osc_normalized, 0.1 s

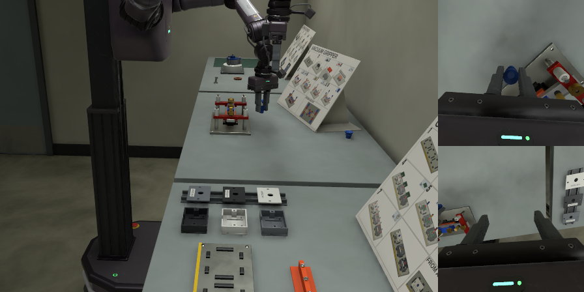R 494 -351 1155, 0 0 -100, -10 -100 0, 79. L 484 -44 930, 0 0 -100, -80 -60 0, 24. Base. Camera 360 -1654 1390, -2 93 -36, 100 3 2

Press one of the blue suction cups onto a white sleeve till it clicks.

[0.000, 0.000, 0.000, 0.000, 0.000, 0.000, -0.44, -0.092, 0.072, 0.051, 0.000, -0.001, 0.014, 0.58, 0.000, 0.000, 0.000]
